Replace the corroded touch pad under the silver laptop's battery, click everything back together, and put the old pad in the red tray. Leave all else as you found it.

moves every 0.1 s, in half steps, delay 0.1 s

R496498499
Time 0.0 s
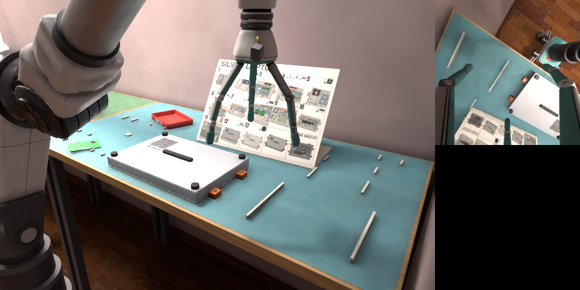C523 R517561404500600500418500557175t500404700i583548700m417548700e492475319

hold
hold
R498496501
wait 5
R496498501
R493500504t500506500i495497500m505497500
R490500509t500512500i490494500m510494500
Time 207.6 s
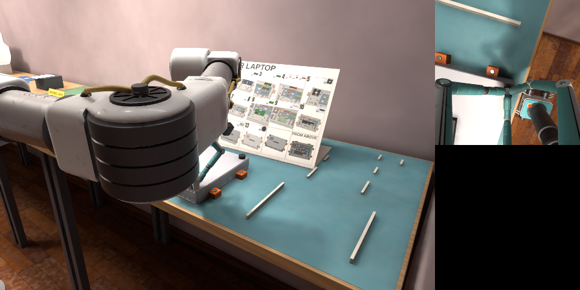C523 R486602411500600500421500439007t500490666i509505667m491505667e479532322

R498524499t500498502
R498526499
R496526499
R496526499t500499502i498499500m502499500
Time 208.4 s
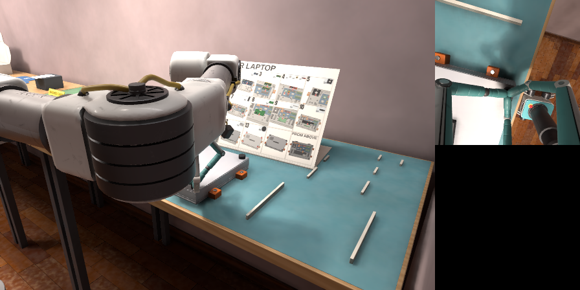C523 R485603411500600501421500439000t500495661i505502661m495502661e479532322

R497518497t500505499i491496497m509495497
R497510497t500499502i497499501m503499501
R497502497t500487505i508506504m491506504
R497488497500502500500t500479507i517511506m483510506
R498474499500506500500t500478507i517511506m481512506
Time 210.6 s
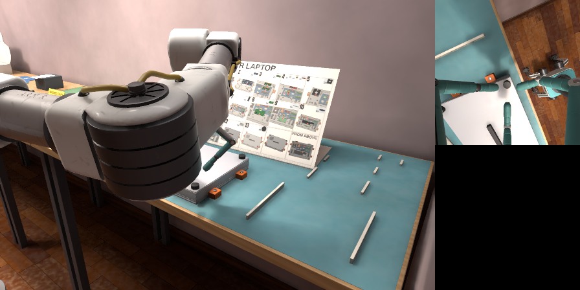C523 R486592411500600501400500500040t500474668i523513667m477513668e479532323

B512528506
B518541508
R486492510498500499500 B522550510
B524553511
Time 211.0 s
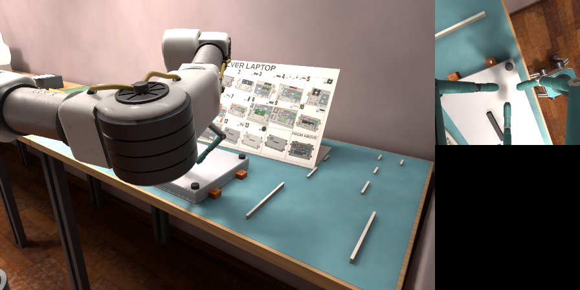C523 R476592429500600501400500497040t500474668i523513667m477513668e473532342

B523550511
B520543510
B515532508
B509519505
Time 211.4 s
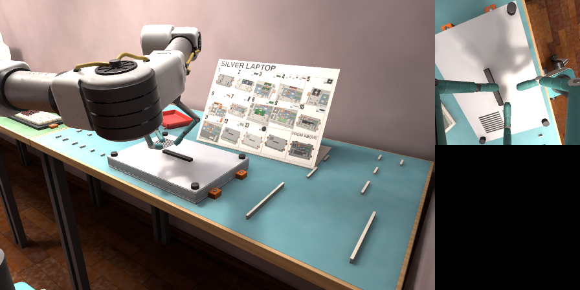C523 R462592452500600499400500494040t500474668i523513667m477513668e462532363

hold
hold
hold
hold
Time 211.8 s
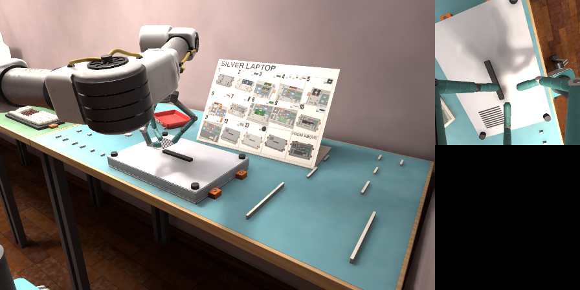C523 R463593452500600500400500494040t500474668i523513667m477513668e461531363

hold
hold
hold
hold
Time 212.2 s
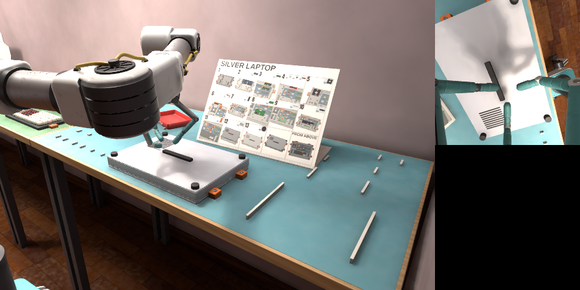C523 R463592452500600500400500494040t500474668i523513667m477513668e462532365

hold
hold
R488498511500504500500t500498500i501501500m499501500
R476498527499508498500t500493508i506504508m494504508
R454498553499514498500t500490520i508505520m491505520
